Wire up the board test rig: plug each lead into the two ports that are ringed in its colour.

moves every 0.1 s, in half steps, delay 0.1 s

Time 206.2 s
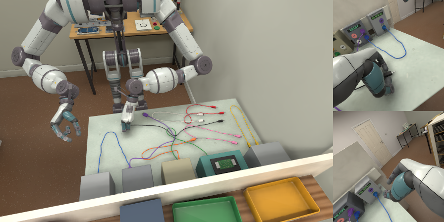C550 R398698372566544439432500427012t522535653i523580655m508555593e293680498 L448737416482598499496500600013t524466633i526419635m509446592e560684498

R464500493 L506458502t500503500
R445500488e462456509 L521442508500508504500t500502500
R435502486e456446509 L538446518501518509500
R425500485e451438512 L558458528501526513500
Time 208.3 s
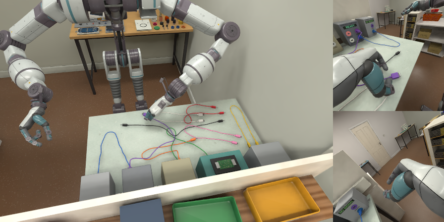C550 R366698365566544439432500427012t522535653i523580655m508555593e278661506 L482730434460589521548500588017t524468633i525416636m509446593e595642519

L479528509500502500500e492516488
L487530506
L495524502
L501514503
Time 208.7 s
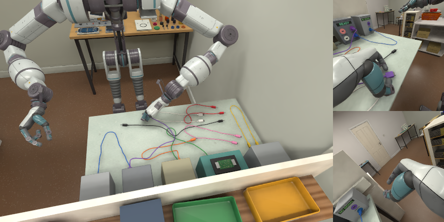C550 R366698366566544439432500427012t522535653i523580655m508555593e278661506 L478736436460589522548500587017t524468633i525416636m509446593e593646517

L501508503i500499500
Lt499497500i500503500
Lt500495500i501504500
hold
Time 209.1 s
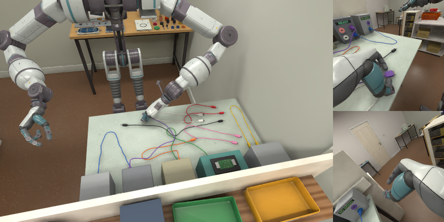C550 R366698366566544439432500427012t522535653i523580655m508555593e278661506 L477737436460589522548501587016t525468633i526416635m509446593e593646517

Li500504501
Li500504501
L500506500t499498501i500504501
Lt499498501i500504501
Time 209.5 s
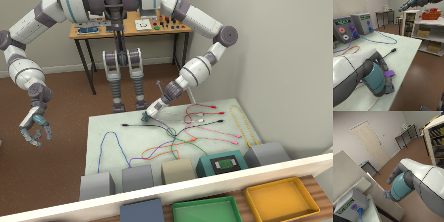C550 R366698366566544439432500427012t522535653i523580655m508555593e278661506 L478737436460589522548501587010t525464633i526421635m509446593e593646517

Lt499497500i501505500
Lt499500500i500501500
Lt499499499i500502499m500500499
Lt499497499i500504498m500500496
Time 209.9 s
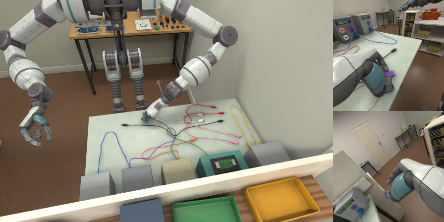C550 R366698366566544439432500427012t522535653i523580655m508555593e278661506 L477737436460589521548501588007t525463632i527425635m509446593e593646517

Lt500495498i501506497
Li501505498m500500496
Lt500493498i501506498m500500496
Lm500500496
hold
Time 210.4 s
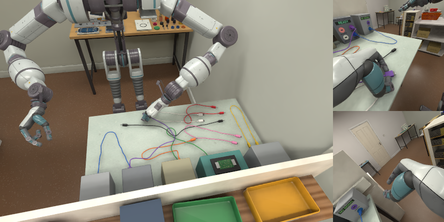C550 R366698366566544439432500427012t522535653i523580655m508555593e278661506 L478737436460589522548501588006t525462632i527425634m509446588e593646517

Lt500494499m500500496
L502502501t500492498i501508497m500500496
L502486501t501485495i503514494
L501468498503498499500t502480491i504519489m500499497
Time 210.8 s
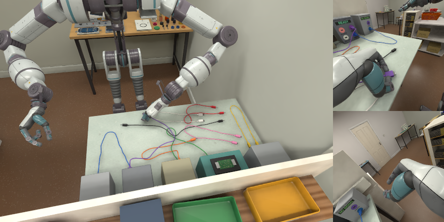C550 R366698366566544439432500427012t522535653i523580655m508555593e278661506 L478737436460589521548501587006t525462632i527425635m509446583e593646517

L500446496500492500500t502481492i504518490
L499434491500486500500t501484494i502516492m500499497
L498426489500476500500t501489496i499513494m500499497
L501422481500468500500i493511494
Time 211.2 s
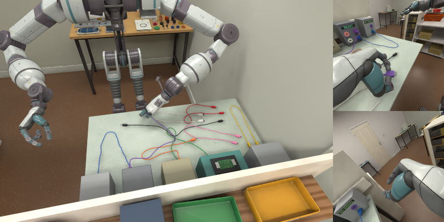C550 R366698365566544439432500427012t522535653i523580655m508555593e278661506 L478728435459589520544500590004t524461633i536427636m509445580e594644519

L500424478500462500500t503487495i500514493
L497424473500462500500t503485493i503516491m500500501
L496426471500460500500t503483492i504518490
L496426466500460500500t503480490i504520488e495512490
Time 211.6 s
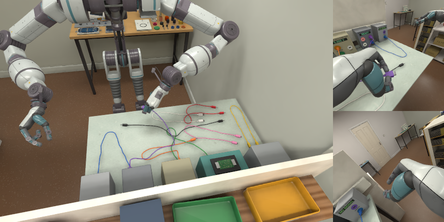C550 R366698366566544439432500427012t522535653i523580655m508555593e278661506 L477712430455589509521500598006t524461633i526425636m509444577e595643524

L491430460501460498500t504479490i504521487e489520472
L485436454501462498500
L482444446498462499500
L477454442498462499500
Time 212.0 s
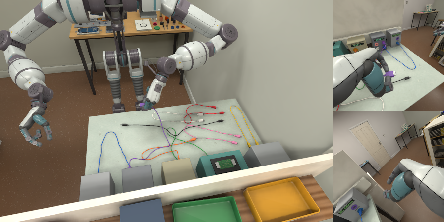C550 R366697365566544438432500427012t522535653i523580655m508555593e278661506 L476697422454589497493500600006t525461633i526426636m509444579e593647520

L473462436499460497500
L468468430501460498500
L467476428501462498500e430560401
L465482429501462498500e425552399
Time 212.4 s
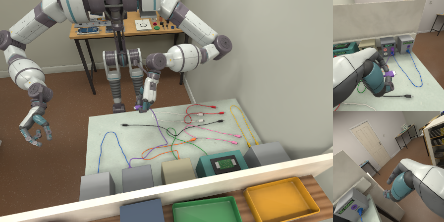C550 R366698366566544438432500427012t522535653i523580655m508555593e278661506 L472689409456589484466500594006t526461633i527426636m509444579e583659506

L463482428499462497500e416548398
L461484428499460497500e407544399
L461486428500460496500
L459490427501460496500
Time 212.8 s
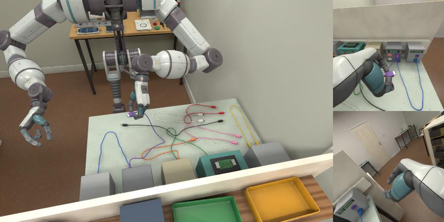C550 R366698365565544438432500427012t522535653i523580655m508555593e278661506 L465684395462588473442500582006t526461633i527426636m509444579e568668486

L456498428501462496500
L454506429499462497500e395522416
L451516432499462497500e394520424
L449524436499460497500e389518433
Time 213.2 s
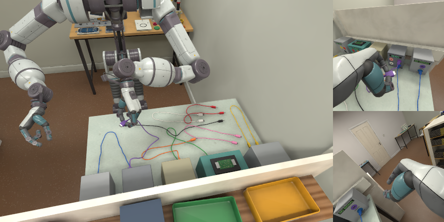C550 R366698365565544438432500427012t522535653i523580655m508555593e278661506 L458683380471589464423500563006t526461633i527426636m509444579e548674469

L444536443501460498500e387520443
L447540448499462497500
L457538460501470496500
L467528473501478498500e441496469
